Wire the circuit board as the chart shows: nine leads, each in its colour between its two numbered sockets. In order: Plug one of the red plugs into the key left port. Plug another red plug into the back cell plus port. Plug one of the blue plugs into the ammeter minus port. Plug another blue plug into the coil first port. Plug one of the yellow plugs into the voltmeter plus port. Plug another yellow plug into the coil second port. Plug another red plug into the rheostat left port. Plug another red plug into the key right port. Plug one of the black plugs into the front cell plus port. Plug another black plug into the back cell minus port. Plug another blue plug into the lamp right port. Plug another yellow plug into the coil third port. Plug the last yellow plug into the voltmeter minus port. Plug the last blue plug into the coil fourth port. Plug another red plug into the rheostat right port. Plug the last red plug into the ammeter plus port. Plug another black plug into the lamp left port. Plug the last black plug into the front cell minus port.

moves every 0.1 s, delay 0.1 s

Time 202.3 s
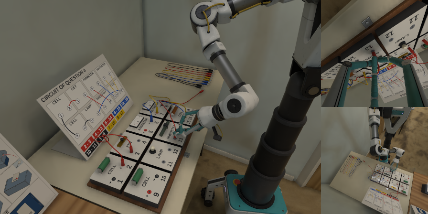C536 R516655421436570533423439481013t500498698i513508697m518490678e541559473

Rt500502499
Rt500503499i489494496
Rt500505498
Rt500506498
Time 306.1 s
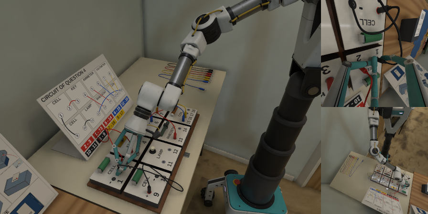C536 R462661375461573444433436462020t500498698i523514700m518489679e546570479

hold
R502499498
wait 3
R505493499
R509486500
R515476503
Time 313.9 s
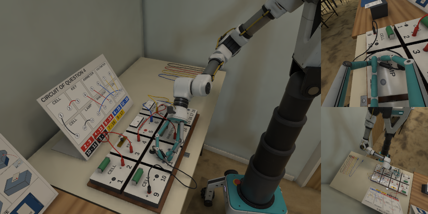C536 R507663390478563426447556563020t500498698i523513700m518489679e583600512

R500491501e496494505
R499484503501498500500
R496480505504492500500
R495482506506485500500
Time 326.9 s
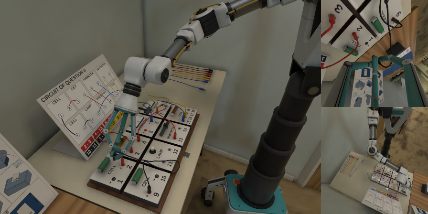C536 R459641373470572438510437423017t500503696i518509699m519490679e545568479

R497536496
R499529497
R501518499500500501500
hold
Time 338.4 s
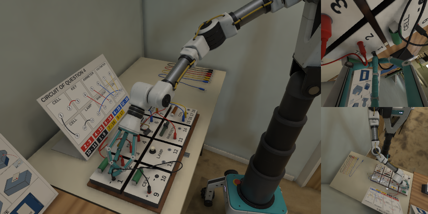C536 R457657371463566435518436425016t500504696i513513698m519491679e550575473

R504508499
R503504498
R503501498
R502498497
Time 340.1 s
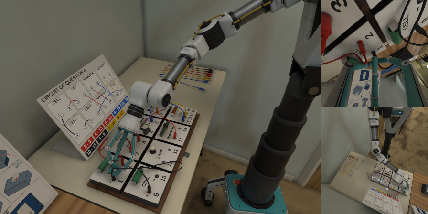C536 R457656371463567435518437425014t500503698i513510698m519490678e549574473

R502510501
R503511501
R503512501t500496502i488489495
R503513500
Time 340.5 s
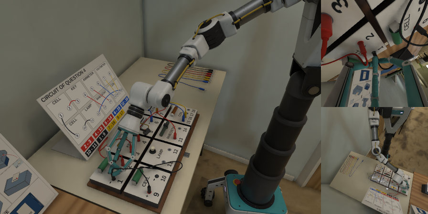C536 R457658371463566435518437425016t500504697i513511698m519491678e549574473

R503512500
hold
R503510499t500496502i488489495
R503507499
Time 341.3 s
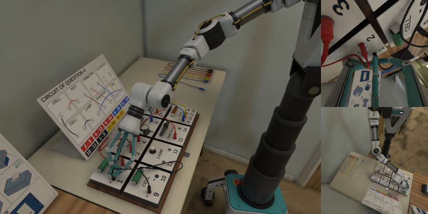C536 R457657371463567435518437425015t500503697i513511698m519491678e549574473

R502497499
Rt500501500i488493495
Ri488494495
Rt500502499
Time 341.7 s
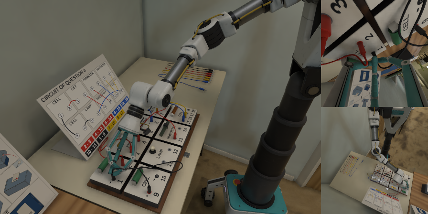C536 R457657371463567436518437424012t500501699i513508698m518490678e549574474

hold
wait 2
R501498501
hold
hold
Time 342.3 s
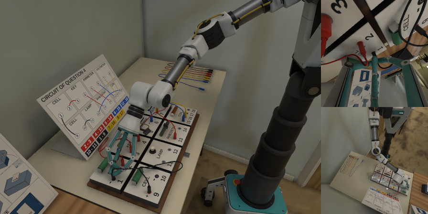C536 R457657371463567436518437424012t500501698i513509697m518490678e549574474

Rt500501500i514508499
Rt500501500i513507499
Rt500499500i513507499
Rt500499500i506503501
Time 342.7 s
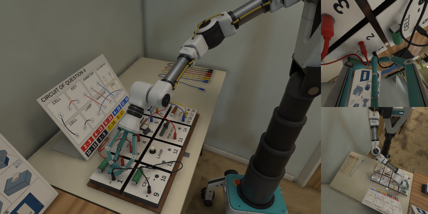C536 R457657372463567436518437424021t500501698i524515696m518490678e549574474

Ri500499502
Ri497498503
hold
R502499499i498499501
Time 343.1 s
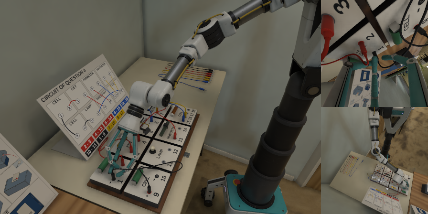C536 R457657372463567436518437424021t500500698i525514699m518490678e549574474

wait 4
R502499498
hold
hold
R505492505
R508484511t500501500
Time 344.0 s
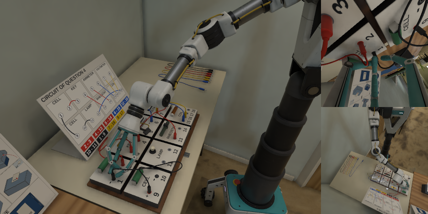C536 R457657371463567436518437424019t500500698i523514699m518490678e549574475

R511468517500501499500t500501500
R513454521500502497500
R517448528501504493500
R521449537502506490500
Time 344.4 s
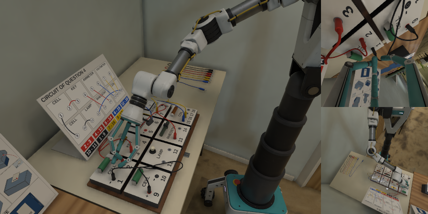C536 R461645378464568437515437424020t500501698i523514699m518490678e548572489

R527459548503508487500e501477559
R532472557503510485500e506480560
R534482562503510483500e510481559
R536490564503511482500e514484556
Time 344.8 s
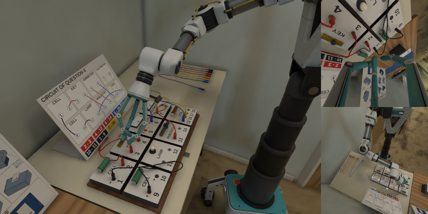C536 R470635395468575442497438421020t500501698i523514699m518490678e550566508

R536494564503511481500e516484552
R536497565504512481500e518483550
R536498565504512480500
R535499565504513479500
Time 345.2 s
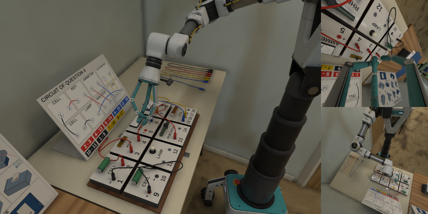C536 R482634416477582448475444421020t500501698i523514699m518490678e556561524

R535498565504513478500
R534498564504513478500
R534498564505513478500
R534499563505513478500e521483532
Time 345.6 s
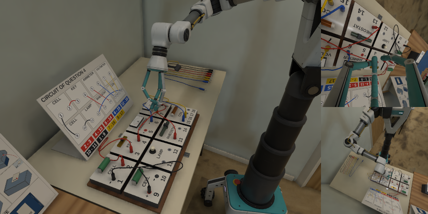C536 R493634438489588454452455425020t500501698i523514699m518490678e563556537

R534499563505514477500e521482530
R533499563504514477500e522482529
R532498563504514477500
R532499563504514478500
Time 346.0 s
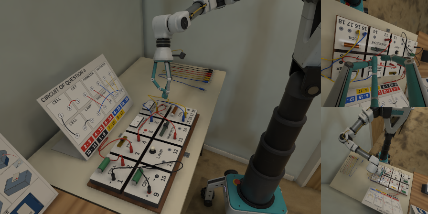C536 R505634458504591458431472433020t500501698i523514699m518490678e571550547

R533499563505514478500
R533499563505514478500
R533499564505513478500
R533501564504513478500e520489517
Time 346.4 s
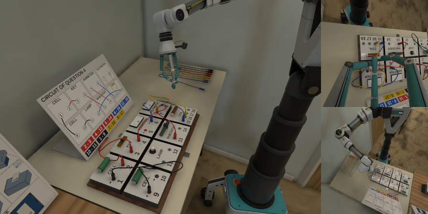C536 R516634479519590460418493444020t500501698i523514699m518490678e579547554

R534504565504513478500
R534507565504513479500
R534511565504513479500
R534516564504513480500
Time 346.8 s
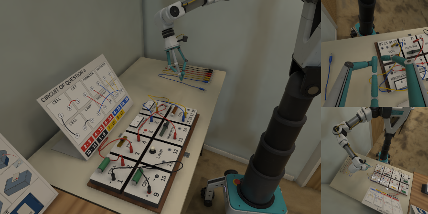C536 R528636500534585460411515457020t500501698i523514699m518490678e586545559

R533522563504512481500
R532528561504511482500
R531535559504511482500e499512496
R530540556504510483500
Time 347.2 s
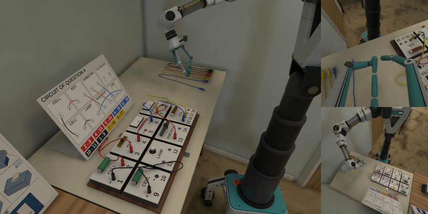C536 R539644520545578457411535470020t500501698i523514699m518490678e589547560

R529543553504510485500
R527545550504508487500
R526544543503507490500
R523541534502504493500
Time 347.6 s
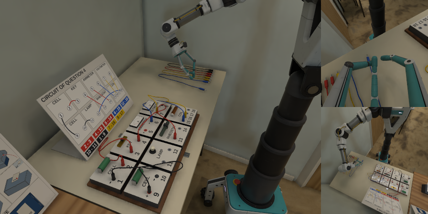C536 R548658536553571454416549480020t500501698i523514699m518490678e586554557

R519535521502502496500
R515529511
R510519504
R506510500501500500500
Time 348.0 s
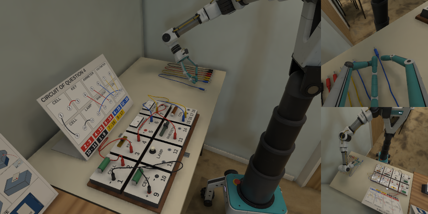C536 R554668542555570454417553482020t500501698i523514699m518490678e584561553

hold
hold
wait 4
R500497498
hold
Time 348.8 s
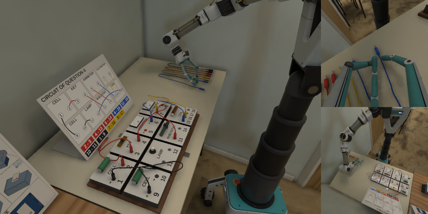C536 R554669542555570454417553482020t500501698i523514699m518490678e584561552

hold
R501498499
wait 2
R507501492501500500500
R513504486502501499500
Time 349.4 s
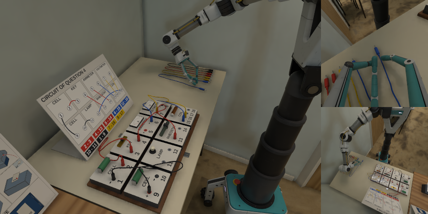C536 R554669542555570454417553482020t500501698i523514699m518490678e584561552

R519507481e511497508
R520509480502501499500
R517510483
R512509488
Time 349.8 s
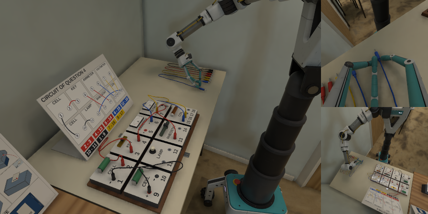C536 R559672536555570455418554484020t500501698i523514699m518490678e588560555

R508506493
hold
hold
hold
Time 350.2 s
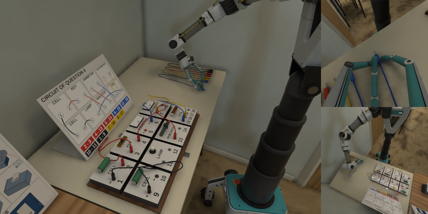C536 R561674535555570455418554484020t500501698i523514699m518490678e589561556

hold
Rt500493501i490494499
Rt500497499i485491495
Rt500497498i485491495
Rt500502497i485492494
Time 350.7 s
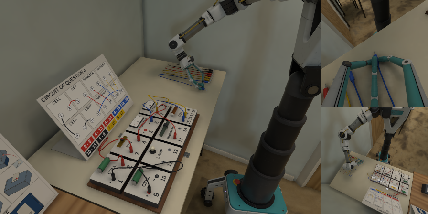C536 R561674535555570455418554484016t500495698i515509697m518490678e589561555

Rt500506497i485492494
Rt500511497
Rt500510498
Ri487491494
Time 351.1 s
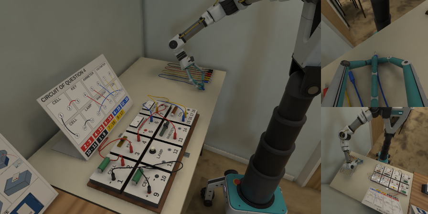C536 R561674535555570455418554484015t500495698i513509696m518490678e589561556

Rt500508498
hold
hold
R500489497
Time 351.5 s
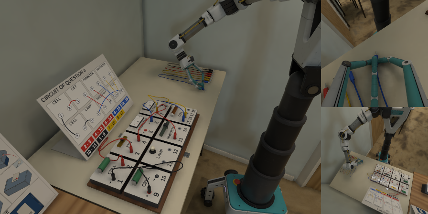C536 R561674535555570455418554484015t500495699i513509696m518490678e589561555

R499478493
R495465483
R491457471
R486452459
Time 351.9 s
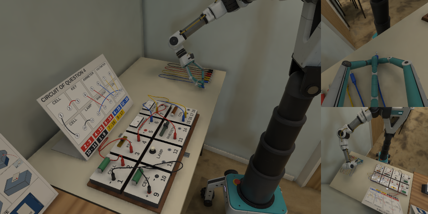C536 R559666531555571455417554484015t500495699i512510696m518489678e592556559

R483450451
R481450446501500501500e493482503
R481451443502499503500e492481502
R480453440504497508500
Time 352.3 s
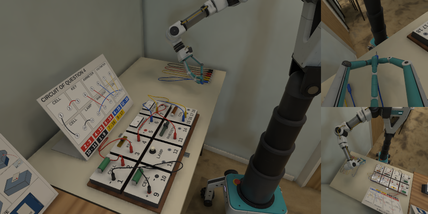C536 R553651515554572456417553484015t500495699i512510696m518489678e591550561

R481457437506494513500
R481462435508492517500
R481468434509491520500
R482474436509491521500
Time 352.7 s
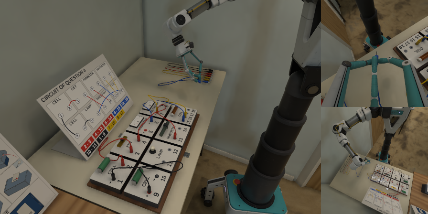C536 R546639496545583467411541482015t500495699i512510696m518489678e588545561

R483480438510491522500e480494490
R484484440510491522500
R485488441510491522500
R485491443510491522500
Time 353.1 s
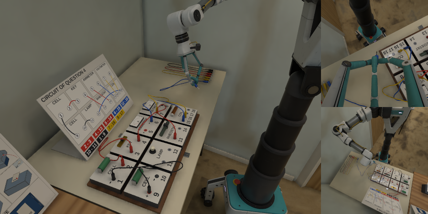C536 R538635478526595481405522476015t500495699i512510696m518489678e580544556

R486495444510491522500
R486496445510490522500
R487498445510490522500
R487498445510490522500e464512462
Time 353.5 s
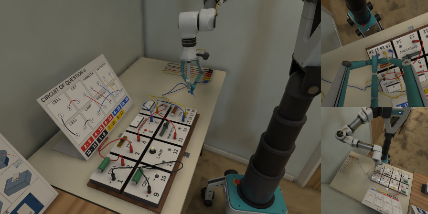C536 R532634462505600494406503467015t500495699i512510696m518489678e569547546

R487499445510491522500e463513456
R486499446510491522500e464513451
R486499445510490522500e465514446
R486500445510490522500e467513442
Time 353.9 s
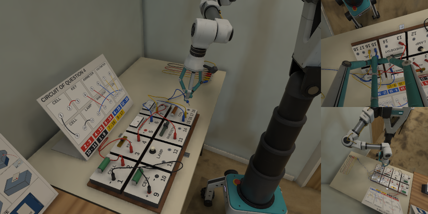C536 R525634446482598505411486457015t500495699i512510696m518489678e556552531

R486500443510490523500
R485501442510490523500
R485502440510490523500
R483505438510491522500e480512424
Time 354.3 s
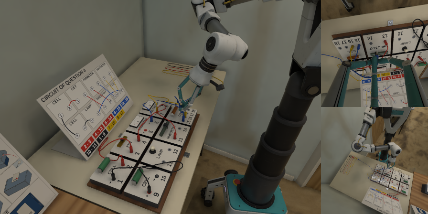C536 R519634429458590513422471445015t500495699i512510696m518489678e547556509

R483510436510491522500e485511421
R483520441510491521500
R486531449509491519500
R491540464506494514500
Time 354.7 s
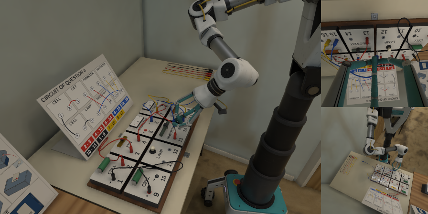C536 R511639410437576517435462434015t500495699i512510696m518489678e543561484

R495543478503496509500e509522469
R498538490
R500530497
R501519498
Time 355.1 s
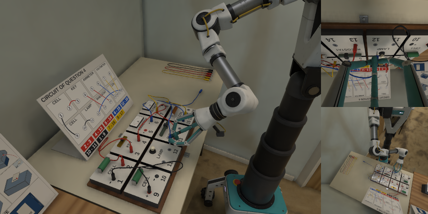C536 R509651405431570518441459431015t500495699i512510696m518489678e545568476

hold
hold
hold
hold
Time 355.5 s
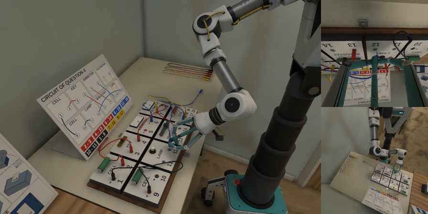C536 R509654405431570517441459431015t500495699i512510696m518489678e546569476

hold
hold
hold
R501500500
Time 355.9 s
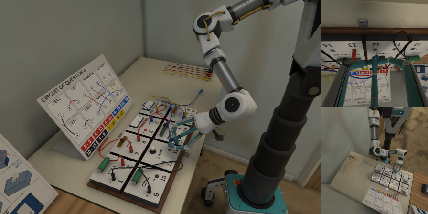C536 R509654405431570517441459431015t500495699i512510696m518489678e546569476

hold
hold
hold
hold
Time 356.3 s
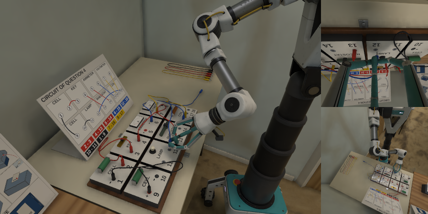C536 R509654405431570517441459431015t500495699i512510696m518489678e546569476

hold
hold
hold
hold
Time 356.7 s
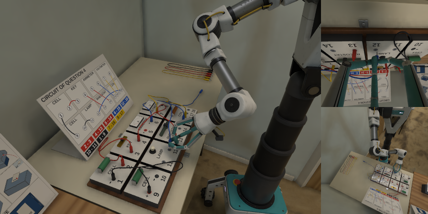C536 R509654405431570517441459431015t500495699i512510696m518489678e546569476

hold
hold
hold
hold
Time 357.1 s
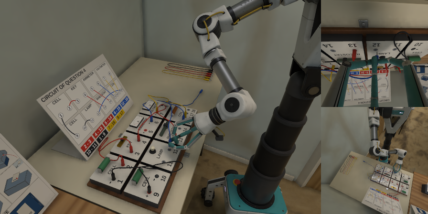C536 R509654405431570517441459431015t500495699i512510696m518489678e546569476

hold
hold
R500500497507500500500
R500502496513499501500
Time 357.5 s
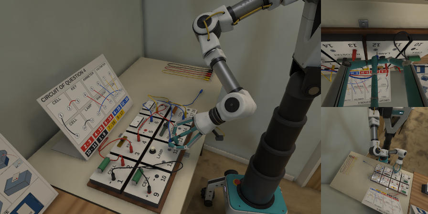C536 R509654405431570518441460430015t500495699i512510696m518489678e546569475

R500502494516499501500
R501502495514500501500
R501502496509500500500
R501503498505500500500e501499489
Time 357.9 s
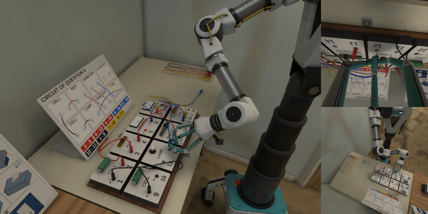C536 R509655404431566528441470425015t500495699i512510696m518489678e547570467

R501503499
R500503500
R501503499
R501504499
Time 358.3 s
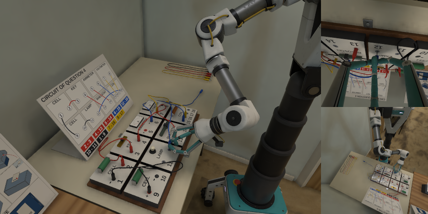C536 R509656405431566529441472424015t500495699i512510696m518489678e547570465

R502507499
R502509500
R502509500
hold
